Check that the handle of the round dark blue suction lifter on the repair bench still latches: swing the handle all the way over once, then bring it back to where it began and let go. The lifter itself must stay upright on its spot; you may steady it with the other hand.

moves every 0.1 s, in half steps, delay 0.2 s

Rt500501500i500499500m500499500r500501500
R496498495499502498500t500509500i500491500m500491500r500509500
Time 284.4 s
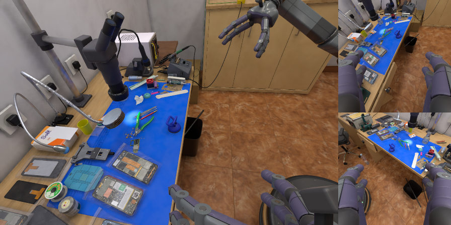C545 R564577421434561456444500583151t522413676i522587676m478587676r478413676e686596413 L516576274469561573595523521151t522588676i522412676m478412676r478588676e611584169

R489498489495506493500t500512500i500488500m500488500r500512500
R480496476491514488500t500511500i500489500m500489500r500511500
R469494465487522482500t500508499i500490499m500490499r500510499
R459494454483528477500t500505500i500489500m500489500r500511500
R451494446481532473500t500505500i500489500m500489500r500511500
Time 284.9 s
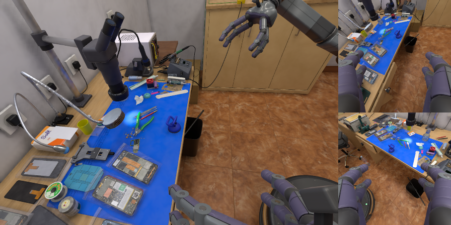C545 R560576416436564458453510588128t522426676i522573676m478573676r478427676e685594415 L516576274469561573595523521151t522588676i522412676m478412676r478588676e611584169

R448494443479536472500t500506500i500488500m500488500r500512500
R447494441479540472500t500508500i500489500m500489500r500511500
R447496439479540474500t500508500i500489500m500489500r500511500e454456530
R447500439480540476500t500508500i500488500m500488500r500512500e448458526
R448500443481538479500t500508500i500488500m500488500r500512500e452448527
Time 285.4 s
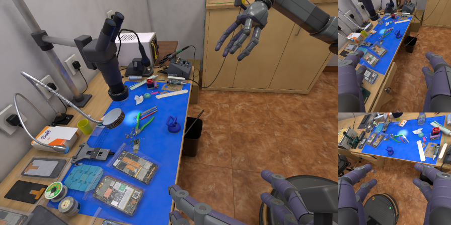C545 R546575401441574466491536593101t522436676i522557676m478557676r478443676e675582425 L516576274469561573595523521151t522588676i522412676m478412676r478588676e611584169

R455502451484534480500t500509500i500488500m500488500r500512500e455452522
R459502456485532482500t500510500i500488500m500488500r500512500e450462515
R457506454485534482500t500509500i500488500m500488500r500512500e439484502
R454506453485538482500t500511500i500488500m500488500r500512500
R450508446485540482500t500512500i500488500m500488500r500512500
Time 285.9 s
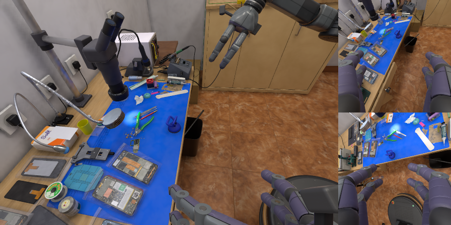C545 R533577388447580474530547583070t522450676i522539676m478539676r478461676e660571430 L516576274469561573595523521151t522588676i522412676m478412676r478588676e611584169

R448512443485544482500t500512500i500487500m500487500r500513500
R446514443486546480500t500512500i500487500m500487500r500513500
R444518444487546482500t500512500i500489500m500489500r500511500
R444520444487546483500t500512500i500494500m500494500r500506500
R447524445487548483500t500512500i500496500m500496500r500504500
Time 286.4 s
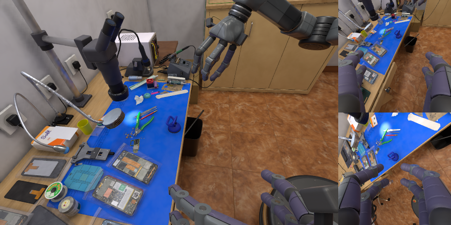C545 R519581373453587483568548555034t522468676i522521676m478521676r478479676e636575420 L516576274469561573595523521151t522588676i522412676m478412676r478588676e611584169

R448528449488550485500t500501499i500497499m500497499r500503499e427512444
R447534452489550487500t500506498i500488496m500488496r500512496e435512441
R449540455489550487500t500505500i500499500m500499500r500501500e442508443
R450546459491550488500t500507499i500493498m500493498r500507498e446506443
R457550467494546489500t500513496i500486494m500486494r500514494
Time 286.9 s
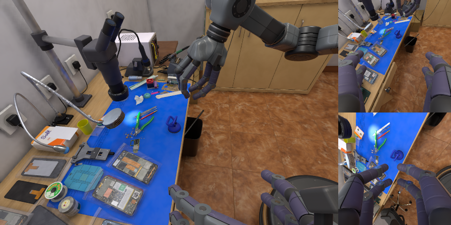C545 R505589360461592493591539512013t522480675i522512674m478512674r478488674e616577405 L515576274469561573595523521151t522588676i522412676m478412676r478588676e611584169

R463550476493544492500t500501500i500501500m500501500r500499500
R471546485493538494500t500498502i500508503m500508503r500492503
R479540491496530495500m500510503r500490503
R488530496499522496500e490494491
R491520499499516498500e495488504
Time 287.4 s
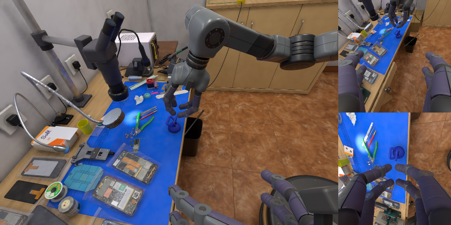C545 R495602354468595501592531475013t522483676i522515676m478515675r478485675e607579394 L515576274469561573595523521151t522588676i522412676m478412676r478588676e611584169

R496510501e498492505
Ri500501500
R500500500
R500500500
Rt500501500i500498500r500501500
R499504503499502498500t500506500i500494500m500495500r500505500
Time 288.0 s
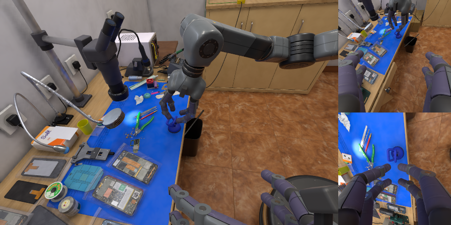C545 R494605354469595503590530468016t522482676i522517676m478518676r478482676e606577394 L516576274469561573595523521151t522588676i522412676m478412676r478588676e611584169

R495512504500502494500
R488524509499500485500t500506500i500494500r500505500
R481538512500500478500t500506500i500494500m500495500r500505500
R481542512500502478500t500506500i500494500m500495500r500505500
R486538508501502480500m500495500r500505500
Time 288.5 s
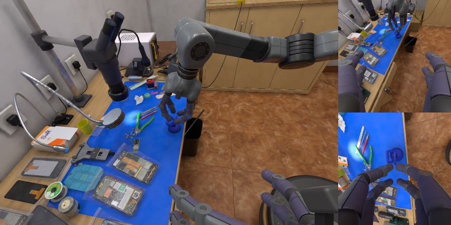C545 R492611356479598502592520468002t522490676i522511676m478513676r478488676e602574390 L516576274469561573595523521151t522588676i522412676m478412676r478588676e611584169

R491528505501502485500m500495500r500505500
R497522503501500491500t500504499i500494498m500497499r500503499
R499516503500500496500t500506498i500492497m500495498r500505498
R500516500t500505498i500493497m500496498r500504498
R500518500
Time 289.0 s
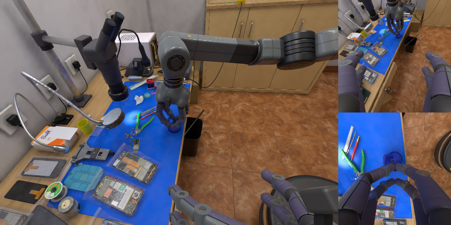C545 R490619358492600503594508467000t522493677i522508677m478508676r478492676e597571384 L516576274469561573595523521151t522588676i522412676m478412676r478588676e611584169

R498526501t500504498i500493497m500495498r500505498
R496528501t500505498i500491497m500492497r500508497
Rt500506498i500490497
hold
hold
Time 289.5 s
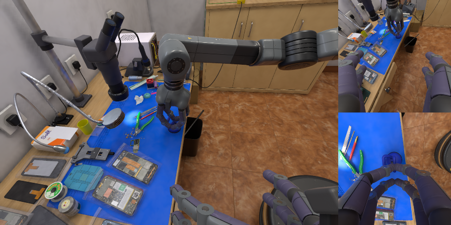C545 R491619357492600504594509466000t522495676i522507675m478508676r478493676e597571383 L516576274469561573595523521151t522588676i522412676m478412676r478588676e611584169

R501524502
R503524501
R504532500
R506540500
R506542500
R506542500
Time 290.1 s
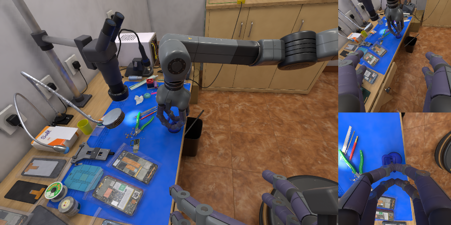C545 R491619357491600504594510467000t522494676i522506675m478508676r478493676e597571384 L516576274469561573595523521151t522588676i522412676m478412676r478588676e611584169

R506542500
hold
hold
hold
R508552499
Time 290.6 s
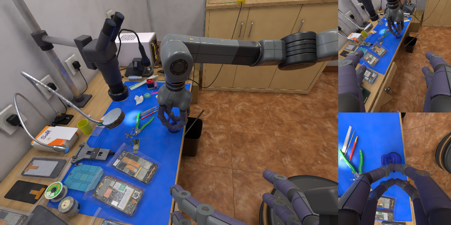C545 R491620357490599505594511467000t522493676i522505675m478508676r478493676e598572385 L516576274469561573595523521151t522588676i522412676m478412676r478588676e611584169

R512560498
R515560499
R509554501
hold
R497530503 L494502502
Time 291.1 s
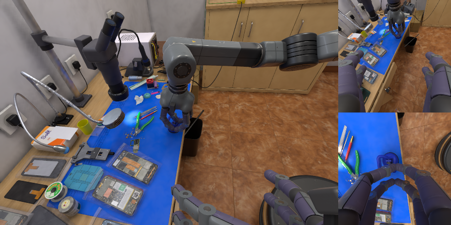C545 R494623356491600505594510467000t522499674i522511678m478508676r478493676e600575385 L517575274469561573595523521151t522588676i522412676m478412676r478588676e611584169

hold
hold
R503526501
R508532499
R508532499
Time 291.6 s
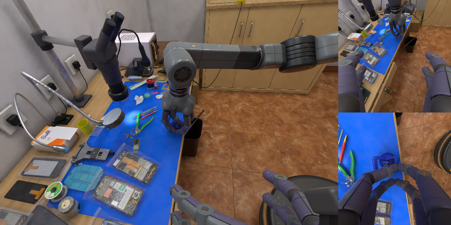C545 R495625356492600504594509466000t522501673i522514679m478508676r478493676e600575386 L516576274469561573595523521151t522588676i522412676m478412676r478588676e611584169

R506532500
hold
hold
R504514500
R506498500497500499500
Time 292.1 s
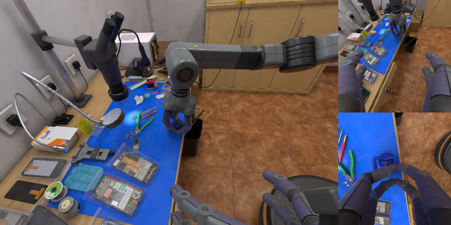C545 R495625356491599504594510467000t522500673i522513679m478508676r478493676e601576386 L516576274469561573595523521151t522588676i522412676m478412676r478588676e611584169

R502482499500500506500
R497470497501500515500t500501500i500487495m500494498r500506498e513510512
R490468495505500518500i500487494r500506497
R485478495506500515500m500494497
R488490496504500509500t500501499m500493497r500507497
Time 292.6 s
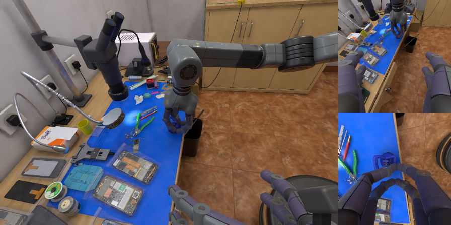C545 R495621355485599505593516467000t522498675i522512679m478508676r478493676e603577389 L516576274469561573595523521151t522588676i522412676m478412676r478588676e611584169

Rt500502498i500485493m500492496r500508496
Rt500504498i500483492m500489495r500511495
Rt500505498i500482492m500488495r500512495
R500500500t500501500i500488494m500494497r500506497 L501500502t500496500i500504500m500504500r500496500
R497500503501492497500t500490502i500499497m500505500r500495500 L502506512500496500500t500495500i500505500m500505500r500495500
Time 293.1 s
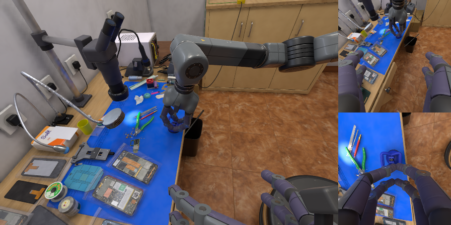C545 R493619355479597508592522467000t522497674i522511678m478507676r478493676e603577389 L516576274469561573595523521151t522588676i522412676m478412676r478588676e611584169

R496498506502480495500t500474503i500520499m500523501r500477501 L505510524500492500500t500495500i500505500m500505500r500495500
R497494508503466490500t500462502i500530499m500535501r500465501 L510518543501486497500t500496500i500505500m500505500r500495500
R495492510504452488500t500471500i500533500m500532500r500468500 L513524561503482497500t500497500i500505500m500505500r500495500
R491492516504438483500t500481499 L514532576503476497500t500497500i500505500m500505500r500495500
R489492517504428481500 L516538586503472497500t500498500i500504500m500504500r500496500e484526530
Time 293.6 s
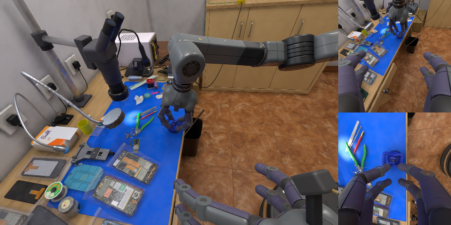C545 R492618356483598506597518486043t522468677i522530677m478531677r478469677e601573389 L517579281464561571593521529142t522581676i522419676m478419676r478580676e610585170

R490494519501426480500 L517540590504472499500t500497500i500504500m500504500r500496500e480536544
R491496521499426481500t500499500i500500499 L517542590506472498500t500497500i500504500m500504500r500496500e479542553
R490498519496424484500t500501500 L515544591506472498500t500497500i500504500m500504500r500496500e479546564
R488498519494424485500m500499500 L513544589506472498500t500497500i500504500m500504500r500496500e481548574
R490502519493430488500r500501500 L511546590506472500500t500496500i500504500m500504500r500496500e486550582
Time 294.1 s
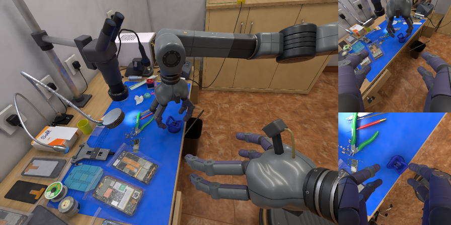C545 R490616360497600501589502545070t522456676i522544676m478544676r478456676e595564384 L520588302451560563585518550132t522577676i522426676m478426676r478574676e606592179

R492506514492438490500 L508546589508472499500t500496500i500504500m500504500r500496500e493552588
R495510510493450492500 L506548588508470499500t500496500i500504500m500504500r500496500e499550592
R498508505495460493500 L502546585507472502500t500497500i500504500m500504500r500496500e497540589
R499506503496476495500 L502536566507480502500t500497500i500505500m500505500r500496500e470500546
R498502501499488498500 L499524543504488500500t500497500i500505500m500505500r500495500e435450499
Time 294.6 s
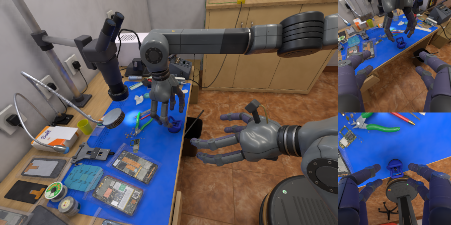C545 R488618364511599496544499590068t522456676i522544676m478544676r478456676e587552373 L522602328435556551567512573119t522570676i522432676m478432676r478568676e603607206

R500500500500494500500 L495520527502490499500t500496500i500505500m500505500r500495500e415416479
R501500497500496500500 L497520525502492499500t500496500i500505500m500505500r500495500e413406486
R501502502499496498500 L495520526504492499500t500496500i500505500m500505500r500495500e421406496
R500502500499496498500 L495518526504492499500t500496500i500505500m500505500r500495500e427406511
R499508498500496500500 L491520527504490499500t500496500i500505500m500505500r500495500e431404526
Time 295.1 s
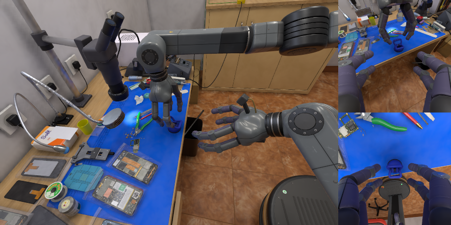C545 R489618365513599496534500594068t522456676i522544676m478544676r478457676e586550370 L521608339428554545558510581107t522565676i522439676m478439676r478562676e583588206

R502518499 L488524530504490499500t500496500i500505500m500505500r500495500e438406541
R503522501 L488524535504490500500t500496500i500505500m500505500r500495500e449416552
R503520501 L489524534504488500500t500496500i500505500m500505500r500495500e460430558
R502524499 L484528536504486500500t500496500i500505500m500505500r500495500e467438570
R504534499 L471536543506484500500t500496500i500505500m500505500r500495500e472440590
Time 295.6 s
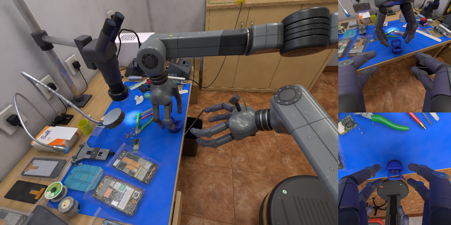C545 R489622365513599496532500595068t522456676i522544676m478544676r478457676e586552370 L518614348424551540549506587094t522559676i522446676m478446676r478555676e568565217

R506538498 L463540544507482502500t500496500i500505500m500505500r500495500e481452591
R504532500 L464534535507484502500t500496500i500505500m500505500r500495500e491468576
R502522499 L470524522506488500500t500496500i500505500m500505500r500495500e497482553
R501514497 L478512510504492500500t500495500i500505500m500505500r500495500e499492532
R501506497 L487506505503496501500t500495500i500505500m500505500r500495500e501496519
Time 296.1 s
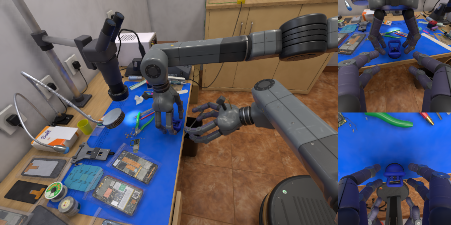C545 R490631365513599496532500595068t522456676i522544676m478544676r478457676e587555369 L509624357417547530535501594081t522553676i522453676m478453676r478548676e563554238

L494504502t500495500i500505500m500505500r500495500
Lt500495500i500505500m500505500r500495500
Lt500495500i500505500m500505500r500495500
Ri500500501 Lt500495500i500505500m500505500r500495500
Rt500505500i500495501m500495500r500505500 Lt500495500i500505500m500505500r500495500
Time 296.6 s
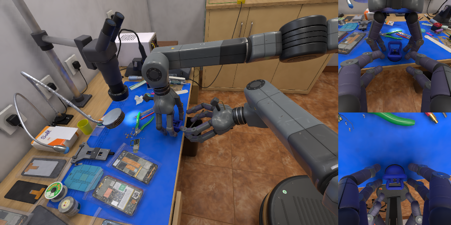C545 R490632364513599496532500595068t522456676i522543675m478544676r478457676e587555369 L507625358416547529533500595067t522546676i522460676m478460676r478541676e563554240

Rt500512500i500488500m500488500r500512500 Lt500495500i500505500m500505500r500495500
Rt500512500i500488500m500488500r500512500 Lt500495500i500505500m500505500r500495500
R501502497t500512500i500488500m500488500r500512500 Lt500495500i500505500m500505500r500495500
Rt500513500i500488500m500488500r500512500 Lt500494500i500505500m500505500r500495500
Rt500513500i500488500m500488500r500512500 Lt500494500i500505500m500505500r500495500
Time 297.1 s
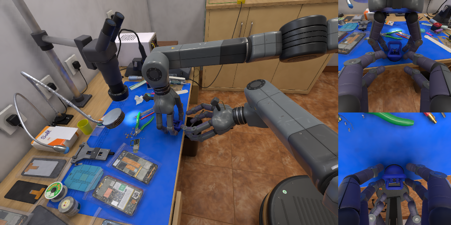C545 R490632364513599496532500595048t522467676i522534676m478533676r478467676e587556369 L507625358416547529533500594053t522538676i522466676m478466676r478534676e563554240

Rt500513500i500487500m500488500r500512500 Lt500494500i500505500m500505500r500495500
Rt500500499i500487500m500500499r500500499 Lt500494500i500505500m500505500r500495500
Rt500503499i500498499m500496499r500503499 Lt500494500i500505500m500505500r500495500
Rt500511495i500485494m500483494r500516494 Lt500494500i500505500m500505500r500495500
Rt500521492i500475489m500472489r500529489 Lt500494500i500505500m500505500r500495500
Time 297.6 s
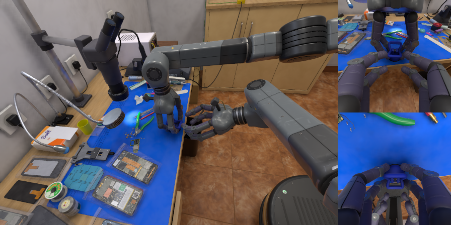C545 R490631364513599496532500595026t522478677i522523677m478526677r478475676e587556370 L507625358416547529533500594037t522529676i522474676m478474676r478527676e563554240

Rt500525489i500467484m500465484r500536484 Lt500494500i500505500m500505500r500495500
Lt500494500i500505500m500505500r500495500
Rr500535484 Lt500494500i500505500m500505500r500495500
Lt500494500i500505500m500505500r500495500
Lt500494500i500505500m500505500r500495500
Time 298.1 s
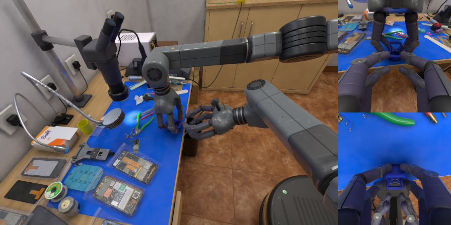C545 R490632364513599496532500595019t524485674i522523676m478524676r478476676e587556370 L507625358416547529533500594020t522520676i522481676m478481676r478520676e563554240

Lt500494500i500505500m500505500r500495500
L498500501t500494500i500505500m500505500r500495500
R500508500501500502500 L483506506t500494500i500505500m500505500r500495500e499490515
R500514500 L468512512t500494500i500505500m500505500r500494500e499478530
R499522503500500506500 L464510512i500506500m500506500r500494500e499478526
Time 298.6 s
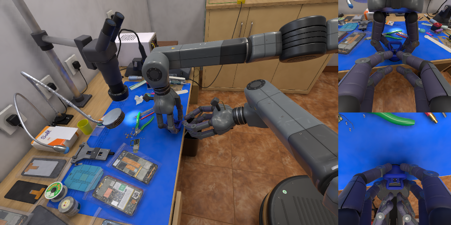C545 R490632364513599496532500595019t524485674i522523676m478524676r478476676e587556370 L506625359417547529533500594004t522511676i522488676m478488676r478513676e563553241

R499530503501500508500 L468506510t500498499i500503499m500503499r500497499e500484523
R499536503504500509500 L475506507t500490496i500514494m500513494r500487494e501488519
R499544503503500507500 L479504508t500494497i500509496m500508496r500492496e500484517
R499548503501500508500 L481504505t500495498i500506498m500505498r500495498e500484511
R499552503 L484504504e500484511
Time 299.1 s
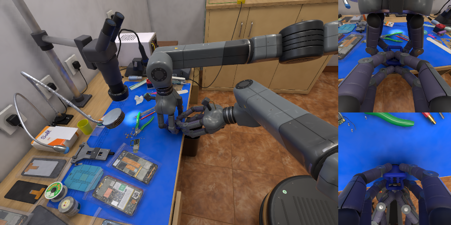C545 R490632364507600498532499595016t524485674i522521675m478525676r478476676e590561376 L499626361416546529533500595000t522506676i522492676m478493676r478507676e563548248

R499554503501500504500 Lt500497498r500496498
L488502502i500505497m500504498
hold
Li500505498
Lr500496499
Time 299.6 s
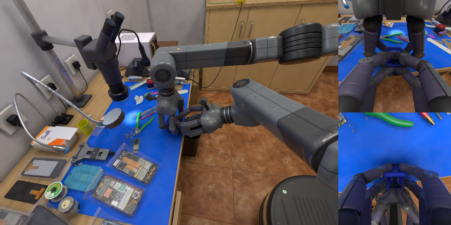C545 R490632364505600500533499595016t524486674i522521675m478525675r478477675e591563377 L498626362416547529533500594000t522507676i522491676m478492675r478508675e563546249

L488498502t500497499r500497499e500492506
L486494503i500505498m500503499e500484506
L486490503501500504500e501476513
L486484503503500507500i500504498e499474509
Re514528508 L486480503504498511500e502480510
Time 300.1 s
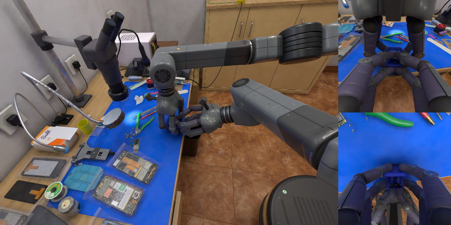C545 R490632364505600500533499595016t524486674i522521675m478525675r478477675e591563377 L498626362416546529533500594000t522507676i522491676m478492675r478508675e564543250

L484478504505498513500t500497498e502482512
L484480504504500516500e502486510
R501552502 L484484504504500516500e502492510
L483486506506498515500t500498499r500498499e502484523
L481486505505498513500m500502499e509468535
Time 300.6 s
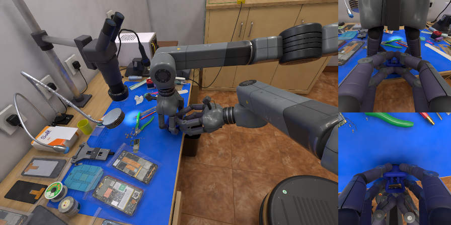C545 R490632364505600500533499594016t524486674i522521675m478525675r478477675e591563377 L497622362412536531533500594000t522507675i522491676m478492675r478508675e564540253

R503552503 L481486505504500509500r500498499e507470529
L482488505502500506500
R503552501499500503500 Lr500499499
L484490502
Li500503499m500502499
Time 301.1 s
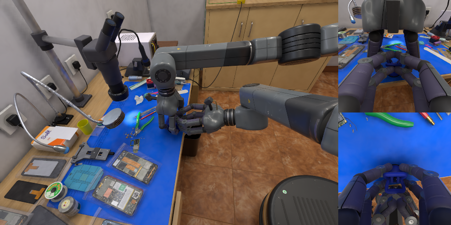C545 R490632364504600500533499595016t524486674i522521675m478525675r478477675e592564378 L497621362410531532533500594000t522507675i522491676m478492675r478507675e565535258

L486490503
R501550502 L492496501
R499546503 L501502497500498500500
R500536504 L513506495499498496500
R498526505 L523508493497500493500
R497514503 L534508489496500489500
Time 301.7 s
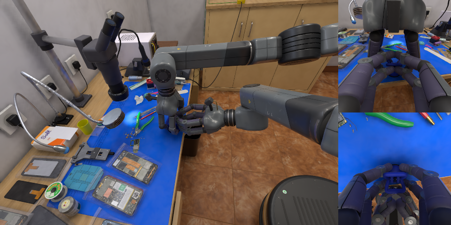C545 R490632364504600500533499595016t524486674i522521675m478525675r478477675e592564378 L498621361410531531532500595000t522507675i522491676m478492675r478509675e565535257

R497506503 L539500485498500488500
R497504503 L529500491499500492500
L509500496499500496500m500502499
Lt500498499
hold
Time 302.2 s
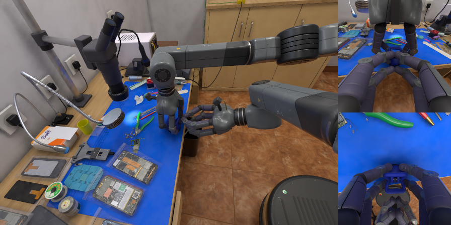C545 R490632364504600499533499595015t524486674i522521675m478525676r478477676e592564379 L506622359413539530533500595000t522507675i522491676m478492675r478509675e564532253

hold
L500502500r500497499
Lm500503499
L500504500
hold
L498502501
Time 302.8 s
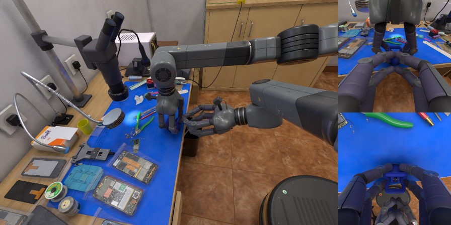C545 R490632364504600499533500595015t524486674i522521675m478525676r478477676e592564379 L506622359413539530533500595000t522508675i522491676m478492675r478508675e564532254

hold
hold
R499504503t499510496i500483493m500480493r500520493 L527494492t500500499i500501499m500501499r500499499
R499502503t500501500i500498500m500498500r500502500 L553488482t500511500i500490500m500490501r500510501
R499500503t500499500i500501500m500501500r500499500 L567478472t500519500i500477501m500477501r500523501
R499498503t500497500i500503500m500503500r500497500 L566474466t500526501i500473501m500473501r500527501
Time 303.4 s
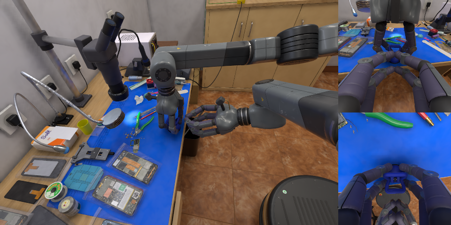C545 R490632364504600499533500595016t524486674i522521675m478525676r478477676e592564379 L510621358413539530533500594000t522508675i522491676m478492675r478509675e564531253

R498494501t500496500i500504500m500504500r500496500 L561470458t500520500e501462474
R500486500t499489501i500508500m500507500r500493500 L553468448t500511500r500510500
R500470500t498479502i500516501m500515500r500485500 L541468439i500497500
R502458499t498479502i500516501m500515500r500486500 L529472431m500499500
R502448499t499485501m500509500 L515480428t500499500
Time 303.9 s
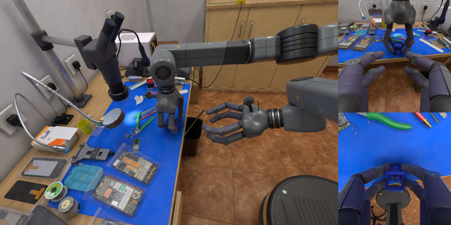C545 R489628364503600499533500595036t523474675i522529675m478533676r478469676e592563381 L527612344413539531533500594053t522536676i522464676m478464676r478536676e564521243

R502450499500502500500i500506500 L505488430m500501500
R501464497500510500500 L497496435r500499500
R500484500500520500500 L492500441i500501499
R500492500502534499500 L493500458
R500492500502548499500 L494500472e504490483
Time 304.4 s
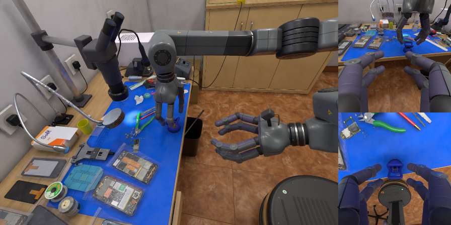C545 R490618364503600499540500592063t522459676i522541676m478542676r478459676e592560383 L528609326413539531533500594052t522535676i522464676m478465676r478535676e565515227

R500490500502562499500 L497500486
R503490501502570499500 L499500496
R502492499502574499500
R500492500502576499500e503508497
R500494500502576499500
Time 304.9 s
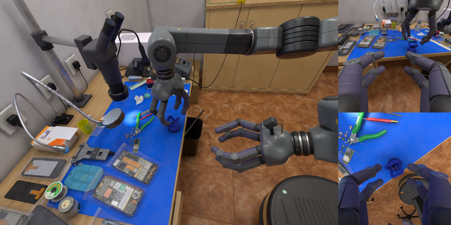C545 R490615364503600499584498555063t522459676i522541676m478542676r478459676e592560382 L527609323413539530533500595051t522535676i522465676m478465676r478535676e566513224

R502494499503574501500
R502496499503568501500
R502498499502560499500
R502502499502550499500
R501506497500540500500
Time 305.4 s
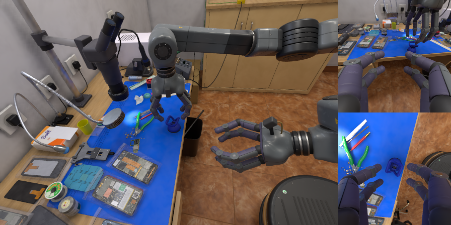C545 R490614364502600499600498491063t522459676i522541676m478542676r478459676e593562382 L527609323413539530533500595051t522535676i522465676m478465676r478535676e566513224

R502508499500528500500
R500506500500518500500
R500502500500508500500
R500500500500502500500
hold
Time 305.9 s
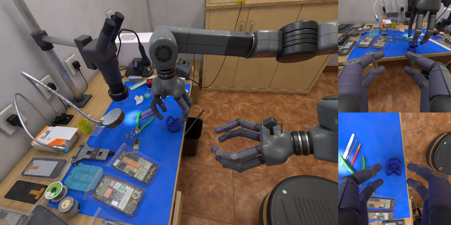C545 R490616364502600499595498468063t522459676i522541676m478542676r478459676e593563382 L527609323413539530533500595051t522535676i522465676m478465676r478535676e566513224

hold
hold
hold
L500498500
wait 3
R497508499501504502500t500502500i500497500m500497500r500503500
R494518500501506502500t500508498i500489498m500489498r500511498
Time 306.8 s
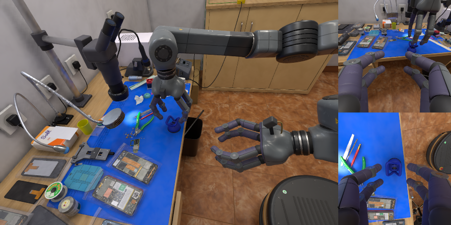C545 R490616364502600499595498468063t522459676i522541676m478542676r478459676e593563382 L527609323413539530533500595051t522535676i522465676m478465676r478535676e566513224

R496524501501504502500t500503499i500496499m500496499r500504499
R500522500t500509499i500488498m500488498r500513498
R500518500t500497501i500504501m500504501r500496501
R500512500 L502498499
hold
